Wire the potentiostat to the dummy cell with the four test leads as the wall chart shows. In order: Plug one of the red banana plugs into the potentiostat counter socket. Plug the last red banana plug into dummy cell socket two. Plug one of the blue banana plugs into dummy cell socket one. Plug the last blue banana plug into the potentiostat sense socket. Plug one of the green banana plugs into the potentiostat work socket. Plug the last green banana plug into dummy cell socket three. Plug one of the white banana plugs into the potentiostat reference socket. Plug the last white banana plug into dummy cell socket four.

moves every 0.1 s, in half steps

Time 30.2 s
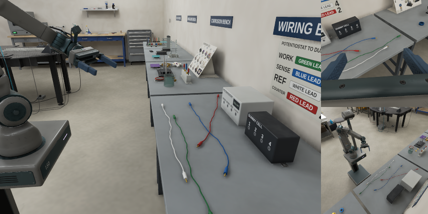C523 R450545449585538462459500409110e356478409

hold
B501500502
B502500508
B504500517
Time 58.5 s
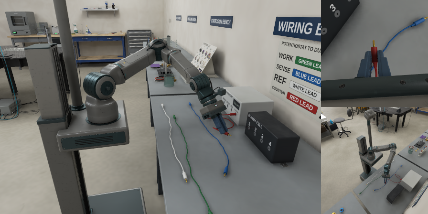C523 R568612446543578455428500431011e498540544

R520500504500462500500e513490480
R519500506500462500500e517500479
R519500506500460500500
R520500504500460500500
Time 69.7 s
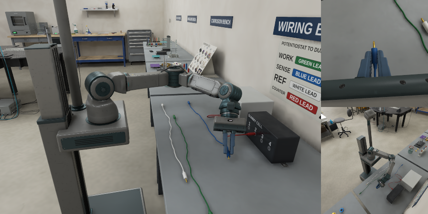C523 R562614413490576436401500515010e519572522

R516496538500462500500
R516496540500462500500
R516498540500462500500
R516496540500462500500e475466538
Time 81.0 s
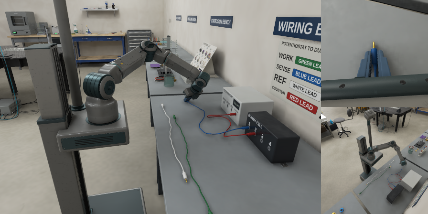C523 R540628578468576557588500548011e481545560

R498484498
R500466500
R500452500
R500444500e488472497
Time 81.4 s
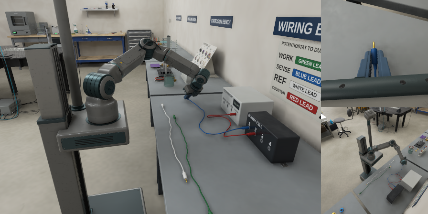C523 R540622578469576557588500548011e480541560

R500452500
R500468500
R500484498
hold
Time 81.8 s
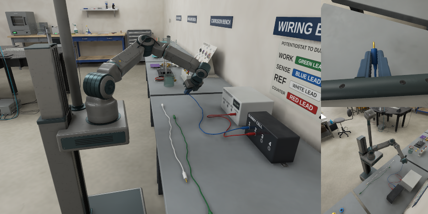C523 R540615578468576556588500548011e478537559

hold
hold
R503500495502508500500
R509498488502516500500
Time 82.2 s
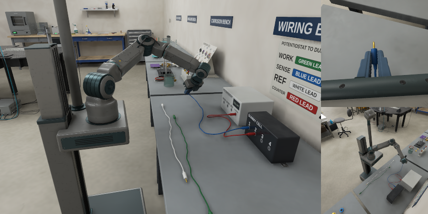C523 R541614577471576558589500545011e478537559

R515496479500524500500
R521498470500532500500
R524498466500536500500
R526496465500538500500e492492500
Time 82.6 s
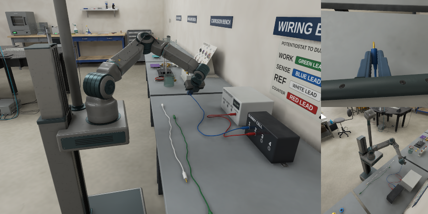C523 R545614572483576563597500526011e478534558

R524496464498538500500
R524498464498540500500
R525496462500540500500
R525498462500538500500
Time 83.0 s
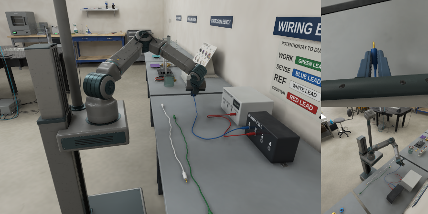C523 R551613563504576565600501493011e476531558

R524498464500538500500
R525496462500538500500
R525496460500540500500e489496504
R525498460500540500500
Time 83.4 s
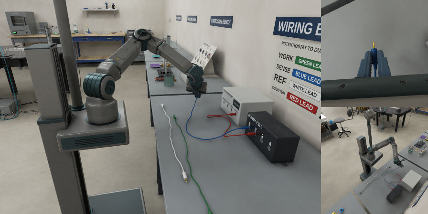C523 R556612555522576561594501465011e475529557

R525498462500538500500
R525496460500538500500
R525496460500538500500
R523496460498540500500
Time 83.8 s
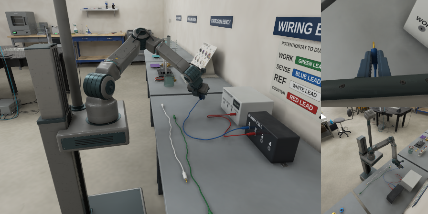C523 R562612546538576553580501440011e473528557

R523498460498540500500e488504510
R525498462500538500500e490506510
R524500464500538500500e492506508
R524500464500540500500e490506508
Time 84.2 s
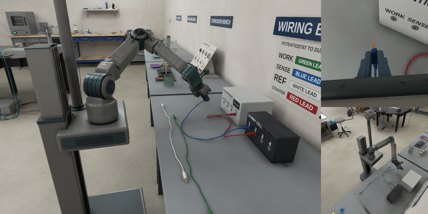C523 R566612539550576541562501422011e471529559

R525502469500540500500
R527504471498538500500
R533508470498538500500
R539512472500538500500
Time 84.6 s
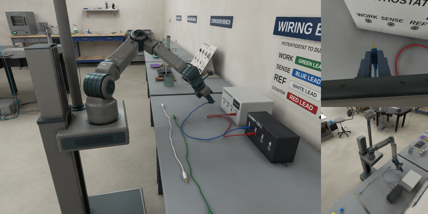C523 R573613532561576522534501406011e470530561

R546518475500538500500
R551520483500534500500
R543518491500526498500
R529514496500518498500
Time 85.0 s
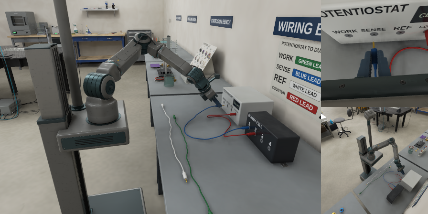C523 R583617529564576509512501401011e474535560

hold
R504502501
hold
hold
R508498500e504506501
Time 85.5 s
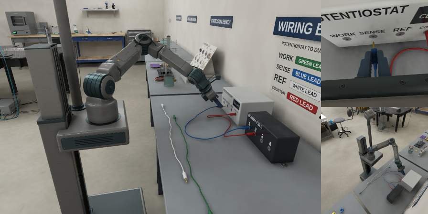C523 R584618529565576507510501401011e475536560

R516498500
R520498500500502502500
R520498502
R520498502500500500500
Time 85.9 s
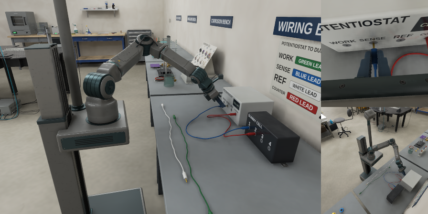C523 R588617529564576507509501400011e477537559

R522502501
R522502501
R520502500
R518502502
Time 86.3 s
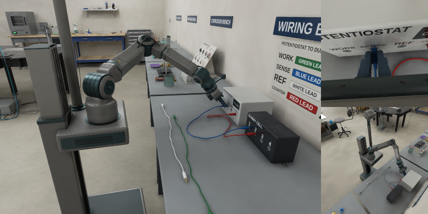C523 R591617529564577507510501400011e480537558

hold
R504500501
R498500498
R497500497
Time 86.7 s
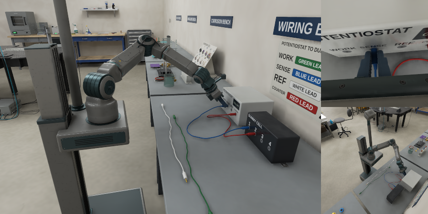C523 R591617529564576507510501400011e480537558

R496500499
hold
hold
R498500498500500500519
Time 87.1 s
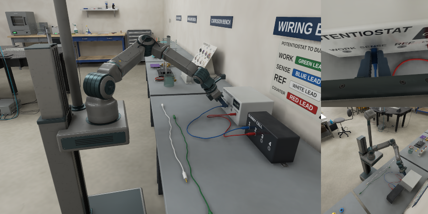C523 R591617529564576507510501400011e479537558

hold
hold
hold
R492492500498498500500
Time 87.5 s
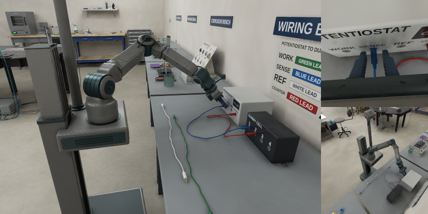C523 R590617529564576507510501400030e479537558

R478474499498494500500
R460460497500488500500e471468502
R447458490500480500500e467462501
R445468490500474502500
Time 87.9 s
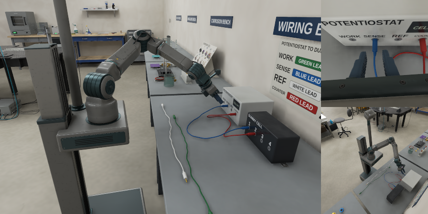C523 R581609528564576514521500402030e474531559

R449482489500468502500
R452494487500464502500
R452498485500462500500
R450500485500462500500e510486484
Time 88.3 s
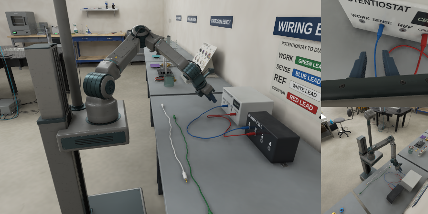C523 R571608525557576529546500411030e473525556

R448500486500462500500e512488484
R448502484500462502500e516488481
R449502482500464502500
R449502482500464502500
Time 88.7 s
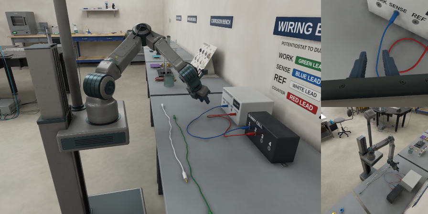C523 R561608522548577542566499425030e476522552

R446502484500462502500
R446504484500462502500
R449502482500462502500e523496480
R447502482500462502500e522498484
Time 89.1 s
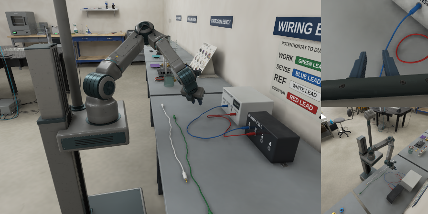C523 R548608518533577554586500449030e480520547

R447504482498462502500e522500482
R449506482500462502500e522500482
R449508482500462502500e522502482
R447510482500464500500e522504484
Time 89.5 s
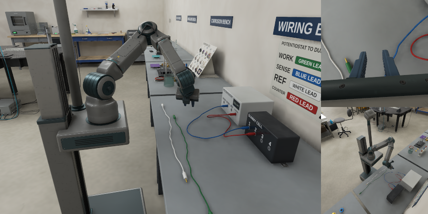C523 R537610515516578561597500475030e485520543

R443514479500464500500e521506486
R440522476498464502500e521510488
R434528475498464502500e523516489
R439528478500470502500e522516493
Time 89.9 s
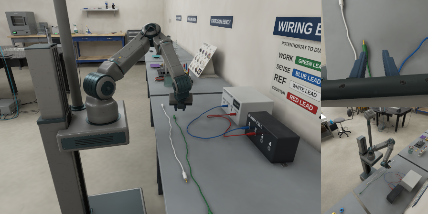C523 R523614510500578562600500501030e489522541

R456524484500480500500e518516494
R476516489500488500500
hold
hold
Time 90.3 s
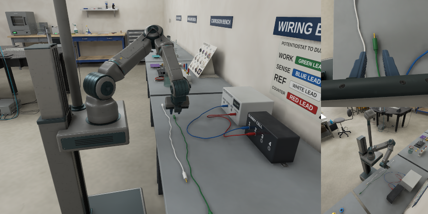C523 R519617508495578562600500508030e492524539

hold
R500514516500498500500
R499530531500496500500
R500536537498496502500
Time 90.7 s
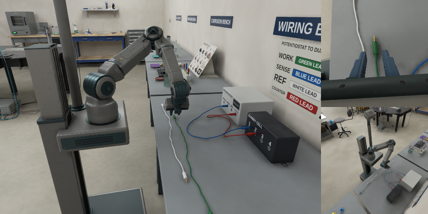C523 R519621512494578562599500510030e492525541

R500534535e492524525
R499528524500498500500
R499520514
R501514506
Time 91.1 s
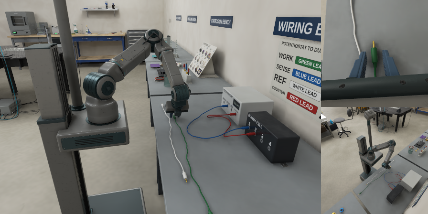C523 R519627517493579561599500511030e491529545

R499514504
R500510502
hold
R500502500500500500470
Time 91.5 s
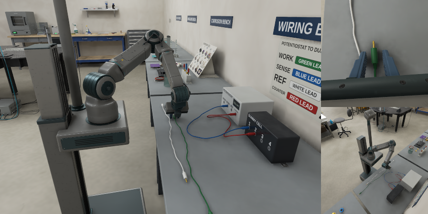C523 R518628517493579561599500511029e491530545

hold
hold
hold
R500500500
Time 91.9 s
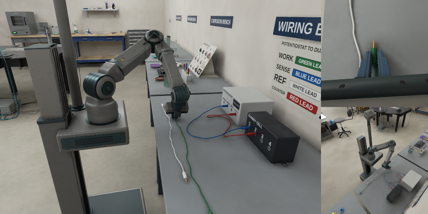C523 R518628517493578562599500511011e491530545

R500486500
R500468500e483480502
R498450500e475468501
R498446500e472462498
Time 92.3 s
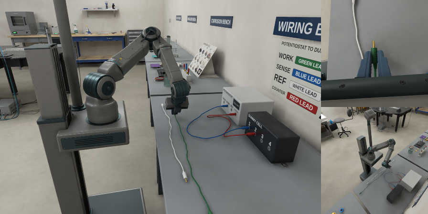C523 R518620517493579561599500511011e488526545

R500454500e476468497
R500468500
R500482500
R500494500
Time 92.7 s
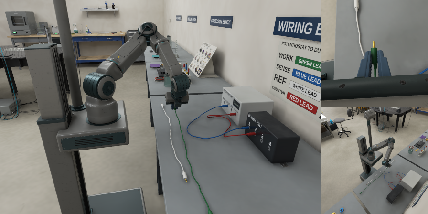C523 R518614517493579561599500511011e484521544

hold
hold
hold
R509500504500508500500
R520498511500516500500
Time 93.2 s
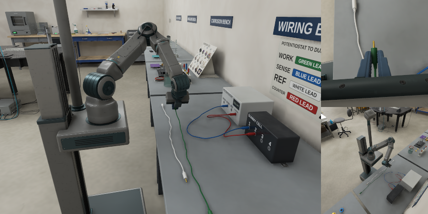C523 R520615518495579562600501508011e484521544

R533496518500524500500
R542496522500530500500e485500513
R548496525500536500500e482502518
R550496525500538498500e478500518
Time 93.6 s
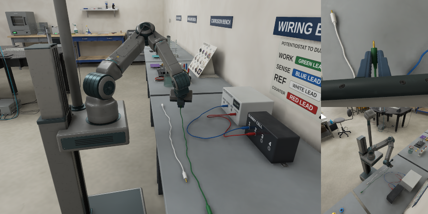C523 R529614523509579561599501485011e481521547

R550496525500538498500e476498517
R550496525500538500500e473498519
R552496526500538500500e473500519
R550496523500538498500e471502520
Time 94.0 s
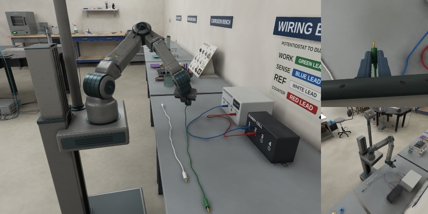C523 R538613527524579557592501461011e476521551

R550494523500538498500e469502520
R548494523500538500500e469504522
R548496523500538500500
R548496523500538500500
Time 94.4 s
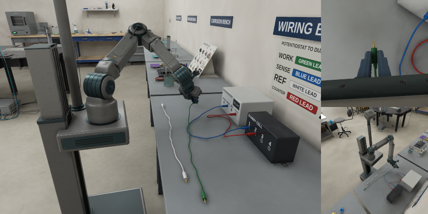C523 R550612533540579547575501434011e470521555

R549496521500538500500
R549496521498538498500
R547498521498538498500
R547498519500538500500e481518520
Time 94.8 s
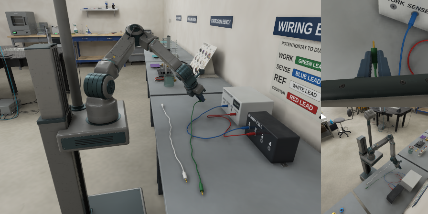C523 R561612538552578534554500416011e465523559

R548500515500538500500
R546504512500538500500
R544508514500534498500
R548510513498530498500
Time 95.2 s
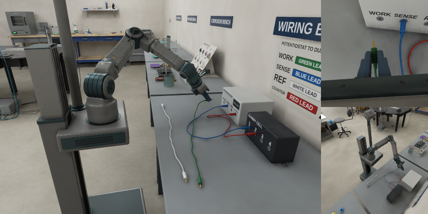C523 R571613541559578519530500405011e464527562

R553516510498528500500
R554520508500526500500
R544520504500522500500e526532504
R532516503500516500500e520526504
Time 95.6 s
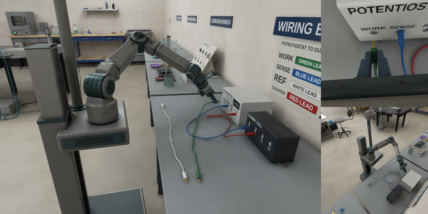C523 R581617542561579507512500401011e468533562

R518508500e512516503
hold
hold
hold
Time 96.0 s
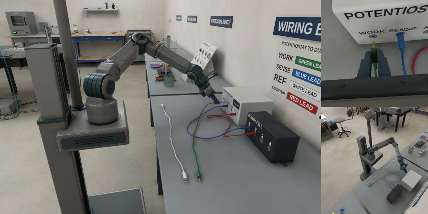C523 R583618542562578506510500401011e470535563

hold
R508500502
R516498503
R520498502
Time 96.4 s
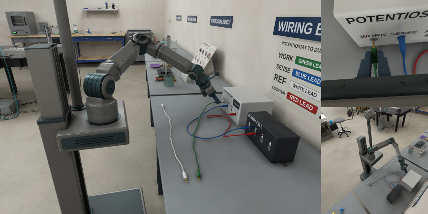C523 R585617543562578506510500401011e471536562

R518500500
R518500500
R520500502
R522500503
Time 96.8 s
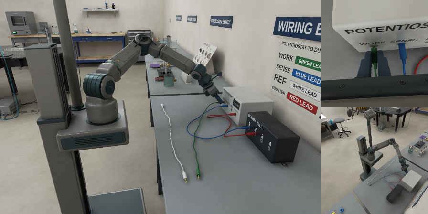C523 R588617543561579506511500401011e474537561

R520500502
R518500502
hold
R504500501
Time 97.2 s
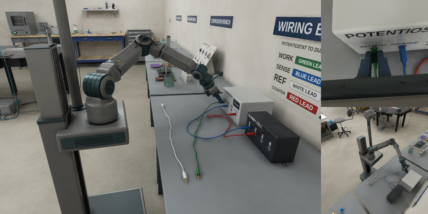C523 R589617543561579506510500401011e475537561

R498500502
R496500501
hold
hold
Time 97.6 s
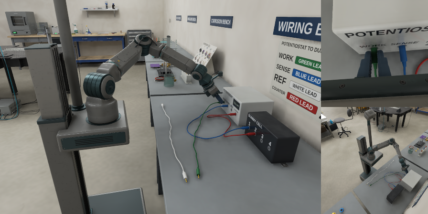C523 R589617543562578506510500401011e475537561

R496500499500500500519
hold
hold
hold
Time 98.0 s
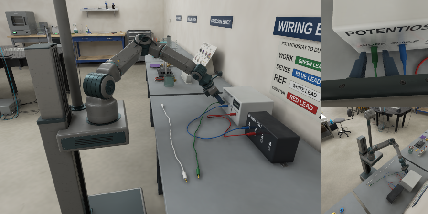C523 R588617543562578506510500401030e474537561

R492490498500502500500
R479472495500506500500
R463458482500514500500
R453454463500522500500e456470507
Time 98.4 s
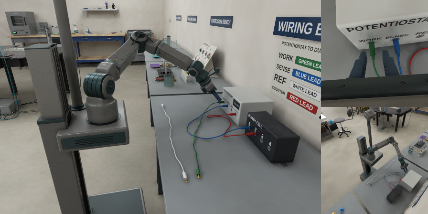C523 R583611540562578502503500400030e470532562

R453466436500528500500e459478507
R458484413500534500500e477488503
R463496398500538500500e491498502
R466502394500538500500e500504502
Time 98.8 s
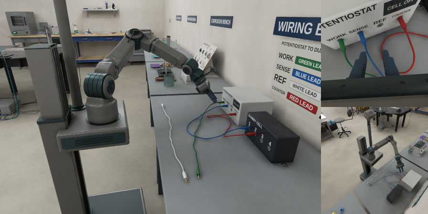C523 R574607522561578487478501402030e463529563

R465502392500538500500e506506501
R463502391500540502500e510510500
R463502391500540502500e514512501
R464504394498538500500e521516498
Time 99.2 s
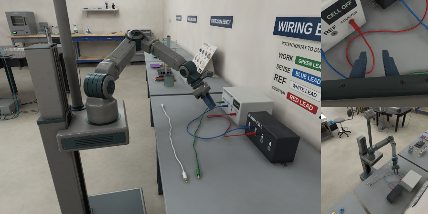C523 R567608501556578472454500411030e466530562

R464502394498538500500e525516497
R462502393500538500500e532520495
R460502393500538500500
R462502393498538500500
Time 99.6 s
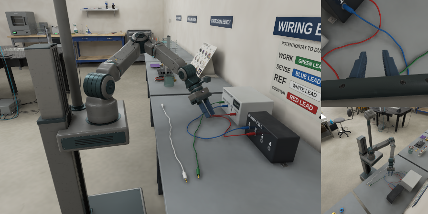C523 R558608475545578456429501430030e472534561

R462502395498538502500
R462502395500538502500
R460502395500540500500
R460502395498540500500e559534472
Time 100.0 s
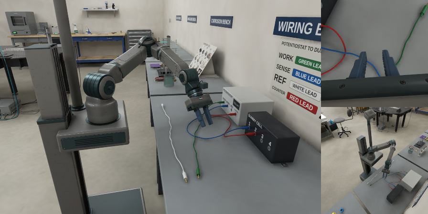C523 R550609453530578444412500453030e483538556

R459502397498538500500e563538467
R461504397498538500500
R461510399500538500500
R462516403500538500500
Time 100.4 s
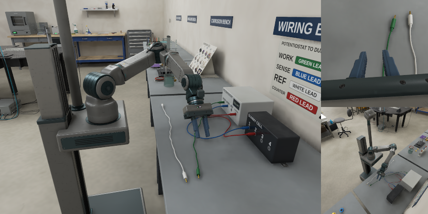C523 R543610434515577438403500476030e497545547

R463524410498536500500
R465528417498536502500
R472528432500530502500
R480522451500522500500
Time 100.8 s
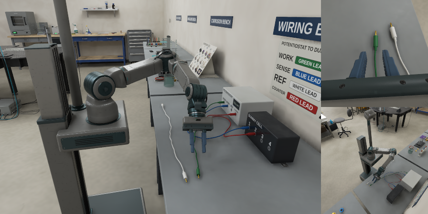C523 R535616415497577436400499504030e509554536

R488514471500512500500
hold
hold
hold
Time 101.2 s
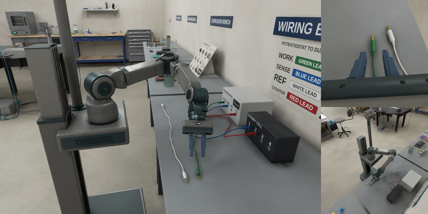C523 R534617412495577436400499507030e512556532

hold
R499514485498502498500
R500528471498504498500
R502536464500504500500e521526470
